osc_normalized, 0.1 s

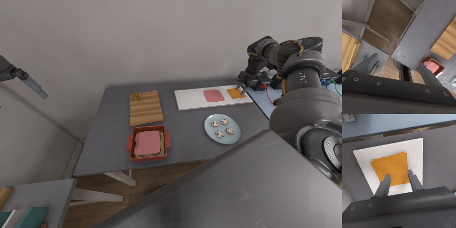R 460 -732 55, 0 0 -100, -97 25 0, 47. L 552 277 322, 0 0 -100, 0 -100 0, 110. Base. Head -26 52. Camera 118 -33 572, 56 -27 -78, -44 -90 0

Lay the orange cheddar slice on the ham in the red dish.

[-0.002, 0.000, -0.042, 0.004, -0.009, 0.007, 0.15, 0.000, 0.000, 0.000, 0.000, 0.000, 0.000, -1.00, 0.000, 0.000, 0.000, 0.000, 0.000]
